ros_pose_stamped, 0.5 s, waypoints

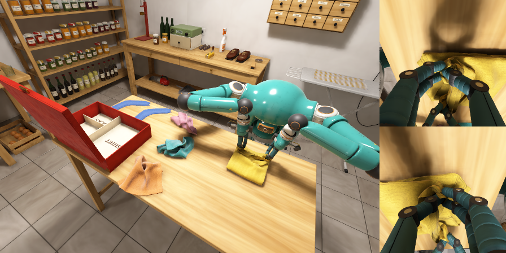R 335 -77 54, 0 18 -98, -100 2 1, 0, tips 0 -6 146, 12 6 146, -12 5 147. L 333 62 58, -2 -18 -98, 100 -2 -1, 0, tips 0 7 145, 12 -3 145, -12 -6 147. Base. Camera 1070 -7 714, -69 -36 -63, -50 86 5
right_pose: {position: {x: 0.3349, y: -0.0775, z: 0.0536}, orientation: {x: -0.696, y: 0.712, z: 0.064, w: 0.061}}
right_gripper: {position: 0.0000}
right_thumb: {thumb_x: 0.0000, thumb_y: -0.0062, thumb_z: 0.1458}
right_index: {index_x: 0.0115, index_y: 0.0063, index_z: 0.1458}
right_middle: {middle_x: -0.0115, middle_y: 0.0051, middle_z: 0.1473}
left_pose: {position: {x: 0.3326, y: 0.0625, z: 0.0584}, orientation: {x: 0.710, y: 0.699, z: -0.068, w: 0.058}}
left_gripper: {position: 0.0000}
left_thumb: {thumb_x: 0.0000, thumb_y: 0.0075, thumb_z: 0.1451}
left_index: {index_x: 0.0115, index_y: -0.0034, index_z: 0.1452}
left_middle: {middle_x: -0.0115, middle_y: -0.0062, middle_z: 0.1471}
base: {forward: 0.0000, left: 0.0000, turn_left: 0.000}

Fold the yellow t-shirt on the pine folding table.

right_pose: {position: {x: 0.3207, y: -0.0778, z: 0.0407}, orientation: {x: -0.697, y: 0.712, z: 0.065, w: 0.061}}
right_thumb: {thumb_x: 0.0000, thumb_y: 0.0216, thumb_z: 0.1286}
right_index: {index_x: 0.0115, index_y: -0.0136, index_z: 0.1359}
right_middle: {middle_x: -0.0115, middle_y: -0.0178, middle_z: 0.1347}
left_pose: {position: {x: 0.3185, y: 0.0621, z: 0.0453}, orientation: {x: 0.710, y: 0.699, z: -0.069, w: 0.057}}
left_thumb: {thumb_x: 0.0000, thumb_y: -0.0184, thumb_z: 0.1291}
left_index: {index_x: 0.0115, index_y: 0.0148, index_z: 0.1353}
left_middle: {middle_x: -0.0115, middle_y: 0.0170, middle_z: 0.1346}
base: {forward: 0.0000, left: -0.0001, turn_left: 0.001}
